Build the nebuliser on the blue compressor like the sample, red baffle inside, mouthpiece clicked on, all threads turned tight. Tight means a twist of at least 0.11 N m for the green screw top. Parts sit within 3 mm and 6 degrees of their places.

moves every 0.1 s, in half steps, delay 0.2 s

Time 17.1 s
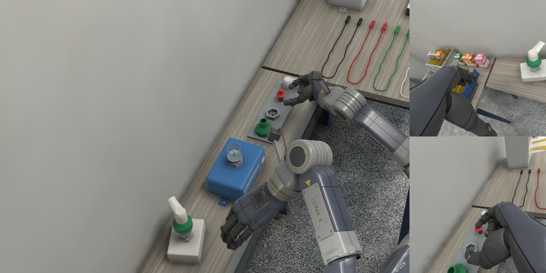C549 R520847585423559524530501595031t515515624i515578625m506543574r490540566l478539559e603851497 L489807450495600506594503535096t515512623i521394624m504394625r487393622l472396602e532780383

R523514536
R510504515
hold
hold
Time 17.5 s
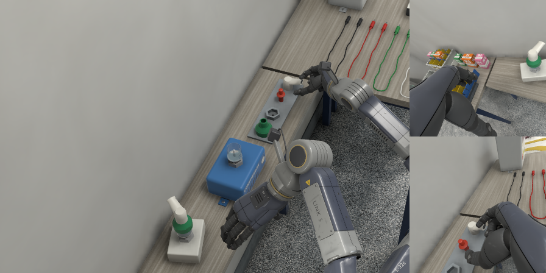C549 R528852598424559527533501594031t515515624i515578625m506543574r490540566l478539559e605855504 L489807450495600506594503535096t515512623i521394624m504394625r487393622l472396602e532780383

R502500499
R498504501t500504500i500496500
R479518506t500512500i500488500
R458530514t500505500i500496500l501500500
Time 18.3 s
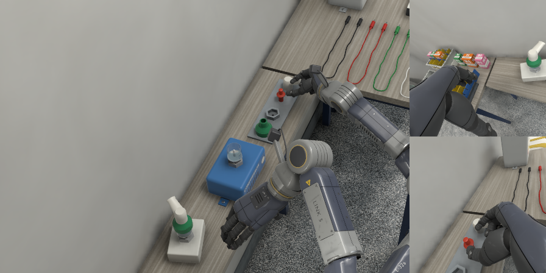C549 R522857600424559527534500594020t515522624i515571626m506543574r490540566l479539559e598853504 L489807450495600506594503535096t515512623i521394624m504394625r487393622l472396602e532780383

R491508506
Rt500506499i500493498m500500499r500500499
R503500501t500502500i499499500m500501500r499500500
Rt500503499i500495499m500500499r500500499
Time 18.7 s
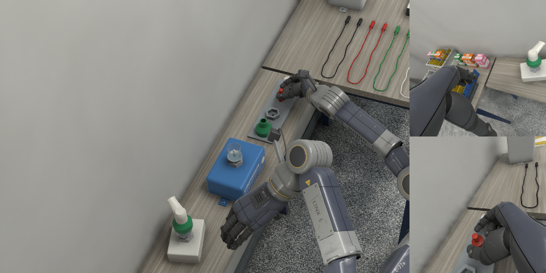C549 R515862603424559528534500594016t515524624i516567626m506543574r490540566l479539559e594851505 L489807450495600506594503535096t515512623i521394624m504394625r487393622l472396602e532780383

Rt500500501i500500501m500500501r500500501
Rt500503500i500496500
Ri500497501
Rt500505500i500495500
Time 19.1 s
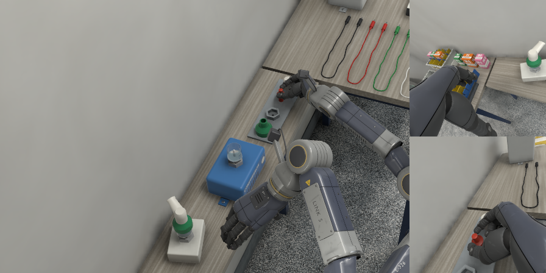C549 R515862603424559528534500594010t515528624i515563625m506543574r490540566l479539559e594851505 L489807450495600506594503535096t515512623i521394624m504394625r487393622l472396602e532780383

Ri501495500
Rt500503501i501494500
Rt500504500i501494500
Rt500502499i500497499
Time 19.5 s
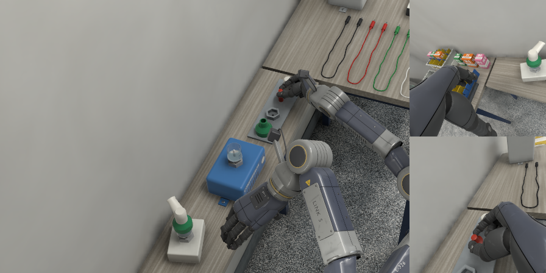C549 R515862603424559528534500594004t515532624i516558626m506543575r490540566l479539559e594851505 L489807450495600506594503535096t515512623i521394624m504394625r487393622l472396602e532780383

Rt500507498i501493497m500500498r500500498l500500499
Rt501511496i502489495m500500497r500500497l500500497
R502496499t501513496i502488495l501500497
R502482499t501514496i502488496m500500497r500500497
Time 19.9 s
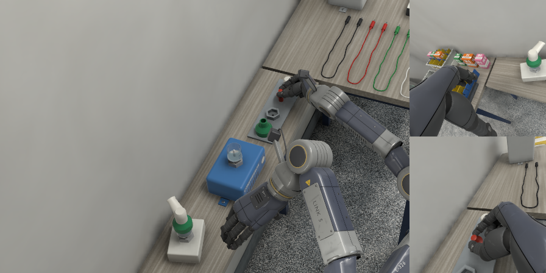C549 R515862603424559528534500594002t515532624i516556626m506544574r490540566l479539559e594851505 L489807450495600506594503535096t515512623i521394624m504394625r487393622l472396602e532780383

R503464501m500500497r500500497l501501497
R503444501t502513496m500500497
R503426501i502487495m500500497r500500497
R501414497m500500497r500500497l500500498
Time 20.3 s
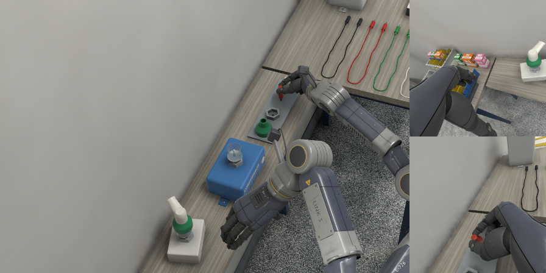C549 R515857603424559528534500594001t515534624i516556626m506544570r490540562l479539555e592851504 L489807450495600506594503535096t515512623i521394624m504394625r487393622l472396602e532780383

R497408493
R492416480500498500500m500500497r500501497l500501498
R484432465
R472452444
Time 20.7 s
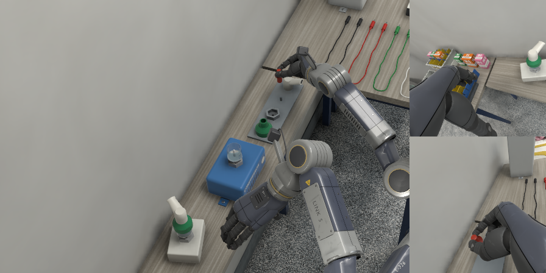C549 R514839601424559528534500594001t515534624i516556626m506544567r490540559l479540553e584845503 L489807450495600506594503535096t515512623i521394624m504394625r487393622l472396602e532780383

R464468430m500501498r499501499l500501499
R457484418501498502500e513482461
R455496412
R454500411m500500499r500502499
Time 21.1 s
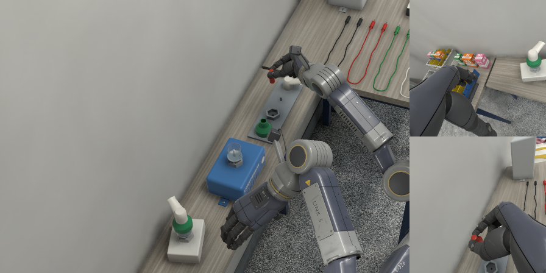C549 R507829588424559527533500594001t515534624i516556626m506545564r490541557l479541551e581839497 L489807450495600506594503535096t515512623i521394624m504394625r487393622l472396602e532780383

R454500411500498500500
R454500411
R454500411
R452500409498498501500e498480477
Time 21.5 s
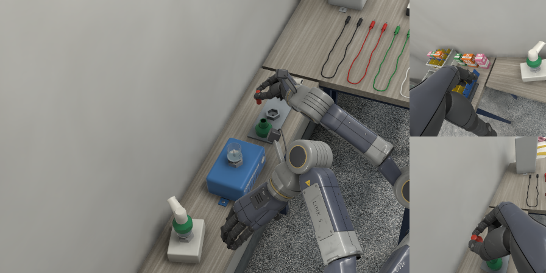C549 R497829568423559526532499595002t515534624i516556626m506545563r490543556l478542551e585837490 L489807450495600506594503535096t515512623i521394624m504394625r487393622l472396602e532780383

R452500411e494476479
R455500412500498500500e492478484
R459500417500498500500e489478487
R467500433
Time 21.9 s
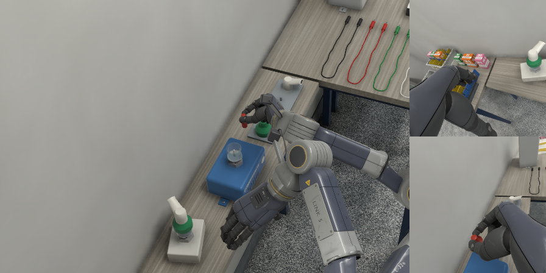C549 R486829548423559526531500595001t515534624i516556626m506545563r490543556l478542551e585834486 L489807450495600506594503535096t515512623i521394624m504394625r487393622l472396602e532780383

R478500455
R489500478
hold
hold
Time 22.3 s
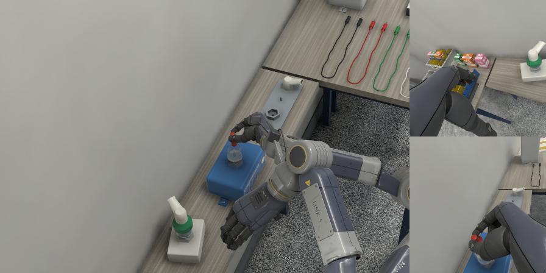C549 R480830535423559525531499595001t515534624i516556626m506545563r490543556l478542551e583830484 L489807450495600506594503535096t515512623i521394624m504394625r487393622l472396602e532780383

hold
hold
R505514502496498501500
R506528504494498502500
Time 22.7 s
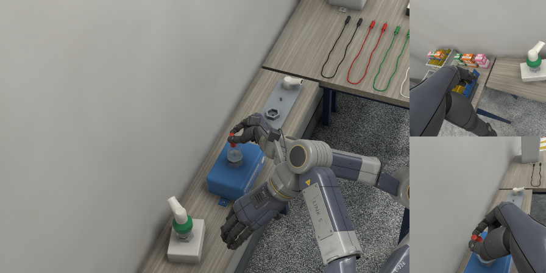C549 R480830534423559525531500595001t515534624i516556626m506545563r490543556l478542551e583830484 L489807450495600506594503535096t515512623i521394624m504394625r487393622l472396602e532780383

R504528505494500502500
R504522505
R503520503
R503520501
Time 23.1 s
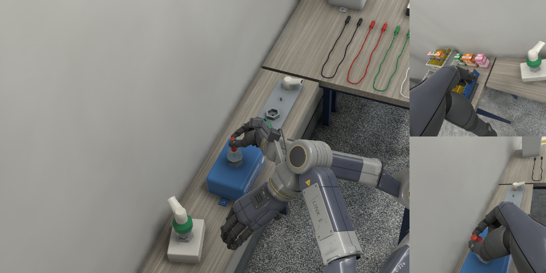C549 R480835535422559523530503595001t515534624i516556626m506545563r490543556l478542551e584832485 L489807450495600506594503535096t515512623i521394624m504394625r487393622l472396602e532780383

R503520501
R503518501
R503510501
hold
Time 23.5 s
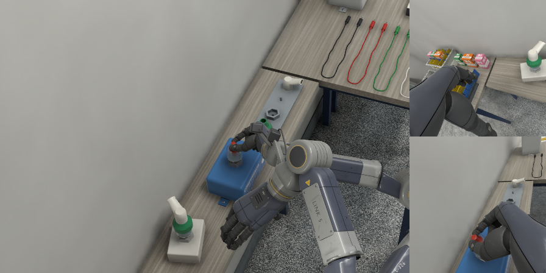C549 R480839535422559523530503595001t515534624i516556626m506545563r490543556l478542551e585834486 L489807450495600506594503535096t515512623i521394624m504394625r487393622l472396602e532780383

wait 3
R504498500
hold
R504498500
hold
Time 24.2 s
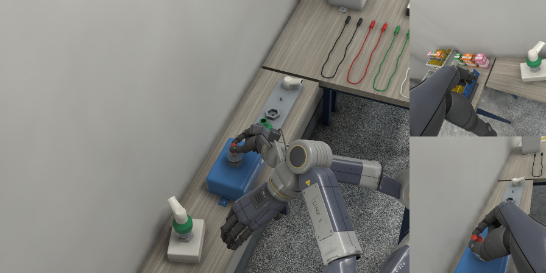C549 R480840535422559523530503595001t515534624i516556626m506545563r490543556l478542551e585834486 L489807450495600506594503535096t515512623i521394624m504394625r487393622l472396602e532780383

R503498501
hold
Rt501506498i501494498
Rt501500500i500499500
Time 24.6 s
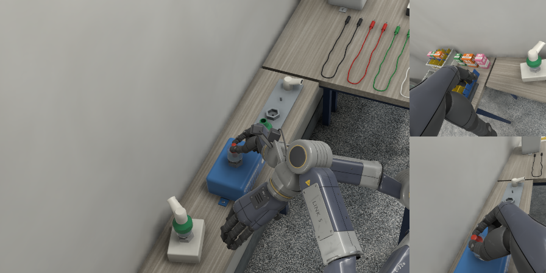C549 R480840535422559523530503595001t515534624i516556626m506545563r490543556l478542551e586834486 L489807450495600506594503535096t515512623i521394624m504394625r487393622l472396602e532780383

Rt500499500i500501500
Rt500498500i500503500
Rt500497500i500504500
Rt500495500i499508500m500500502r500499502l500499501
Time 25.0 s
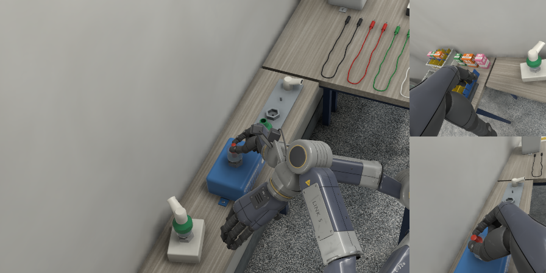C549 R480840535422559523530503595004t515532624i516557626m506545563r490543556l478542551e585834486 L489807450495600506594503535096t515512623i521394624m504394625r487393622l472396602e532780383

Rt500496500m500500504r500500504l501497503
Rt500499500i499504500m500499504r500499503l500498505
Rm500499507r500498506
Rr500498505l500500502
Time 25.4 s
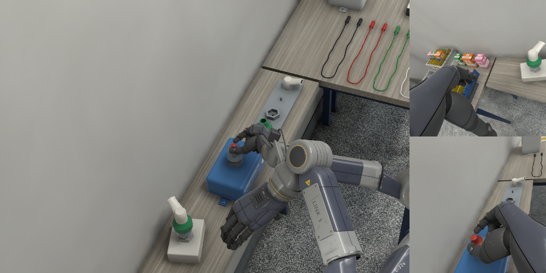C549 R480840535422559523530503595012t515528624i515564626m507545566r490542559l479540553e585834486 L489807450495600506594503535096t515512623i521394624m504394625r487393622l472396602e532780383

Rm500501504r500500503l500501503
R504498500m500500502r500500502
R512488497m500500502r500500502l500500503e505494490
R528474494
